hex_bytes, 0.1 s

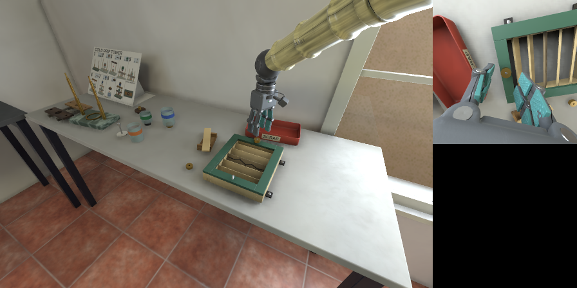R 164 388 639, 0 100 0, -83 0 -56, 50. Base. Camera 498, 0 59 81, 100 0 0

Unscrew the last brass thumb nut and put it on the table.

80680282E8008008008CF800800800
